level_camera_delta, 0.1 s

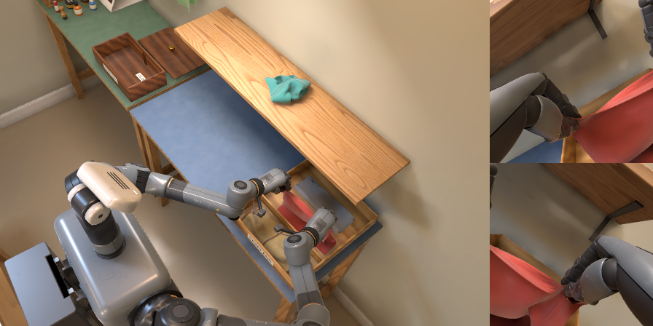R 328 1261 654, 36 83 43, 59 -55 59, 0, tips 13 39 124, 24 48 124, 6 52 125, -13 47 121. L 212 1273 780, 50 83 24, -64 54 -55, 0, tips 15 -42 122, 24 -50 125, 6 -51 126, -13 -48 121. Base. Camera 2259, 4 82 57, 100 -5 0

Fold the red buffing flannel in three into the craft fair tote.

R519485511505497494500t509534483i498481491m500490495r500501500 L517487509504498492500t507470485i498520490m500513493r500500500 B500500500
